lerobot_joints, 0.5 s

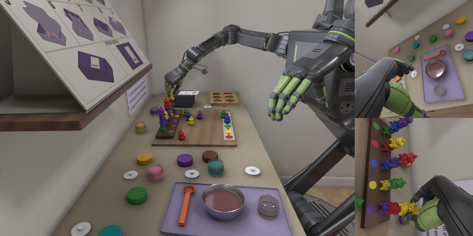R joints 111 57 -122 97 66 -40 11, 589 -326 130, 26 -36 -90, 82 58 0, 10, tips 15 29 124, 15 64 126, 6 44 64, -10 42 58, -22 41 52. L joints 36 86 -5 118 84 -87 28, 397 400 273, 0 0 -100, -100 0 0, 96, tips 15 12 123, 21 -106 124, 4 -106 125, -13 -107 122, -28 -104 102. Torso joints 349. Base. Camera 714 834 458, -12 -92 -37, -99 15 -6
{"right_j1.pos": 111.5, "right_j2.pos": 56.8, "right_j3.pos": -122.5, "right_j4.pos": 97.0, "right_j5.pos": 66.1, "right_j6.pos": -39.9, "right_j7.pos": 11.0, "right_grip.pos": 10, "right_thumb_x.pos": 15.1, "right_thumb_y.pos": 28.9, "right_thumb_z.pos": 124.3, "right_index_x.pos": 15.2, "right_index_y.pos": 63.5, "right_index_z.pos": 125.7, "right_middle_x.pos": 6.5, "right_middle_y.pos": 44.1, "right_middle_z.pos": 64.1, "right_ring_x.pos": -9.7, "right_ring_y.pos": 41.6, "right_ring_z.pos": 57.7, "right_little_x.pos": -21.8, "right_little_y.pos": 41.2, "right_little_z.pos": 52.2, "left_j1.pos": 36.5, "left_j2.pos": 86.4, "left_j3.pos": -4.7, "left_j4.pos": 118.1, "left_j5.pos": 84.4, "left_j6.pos": -87.1, "left_j7.pos": 28.3, "left_grip.pos": 100, "left_thumb_x.pos": 15.1, "left_thumb_y.pos": 12.0, "left_thumb_z.pos": 123.1, "left_index_x.pos": 21.1, "left_index_y.pos": -105.6, "left_index_z.pos": 124.2, "left_middle_x.pos": 4.0, "left_middle_y.pos": -106.2, "left_middle_z.pos": 125.3, "left_ring_x.pos": -12.5, "left_ring_y.pos": -106.9, "left_ring_z.pos": 121.5, "left_little_x.pos": -28.1, "left_little_y.pos": -104.4, "left_little_z.pos": 102.2, "t1.pos": 349.3, "forward.pos": 0.0, "left.pos": 0.0, "turn_left.pos": 0.0}

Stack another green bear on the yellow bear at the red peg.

{"right_j1.pos": 111.8, "right_j2.pos": 56.8, "right_j3.pos": -122.3, "right_j4.pos": 97.0, "right_j5.pos": 66.6, "right_j6.pos": -40.2, "right_j7.pos": 10.6, "right_grip.pos": 22, "right_thumb_x.pos": 15.1, "right_thumb_y.pos": 20.3, "right_thumb_z.pos": 124.3, "right_index_x.pos": 15.3, "right_index_y.pos": 72.1, "right_index_z.pos": 125.8, "right_middle_x.pos": 6.5, "right_middle_y.pos": 43.1, "right_middle_z.pos": 72.3, "right_ring_x.pos": -9.7, "right_ring_y.pos": 41.3, "right_ring_z.pos": 61.2, "right_little_x.pos": -20.9, "right_little_y.pos": 39.1, "right_little_z.pos": 57.2, "left_j1.pos": 36.5, "left_j2.pos": 86.4, "left_j3.pos": -4.7, "left_j4.pos": 118.1, "left_j5.pos": 84.5, "left_j6.pos": -87.1, "left_j7.pos": 28.3, "left_grip.pos": 100, "left_thumb_x.pos": 15.0, "left_thumb_y.pos": 12.0, "left_thumb_z.pos": 123.1, "left_index_x.pos": 21.1, "left_index_y.pos": -105.6, "left_index_z.pos": 124.2, "left_middle_x.pos": 4.0, "left_middle_y.pos": -106.2, "left_middle_z.pos": 125.3, "left_ring_x.pos": -12.6, "left_ring_y.pos": -106.9, "left_ring_z.pos": 121.5, "left_little_x.pos": -28.1, "left_little_y.pos": -104.4, "left_little_z.pos": 102.2, "t1.pos": 349.3, "forward.pos": -0.1, "left.pos": -0.1, "turn_left.pos": 0.0}
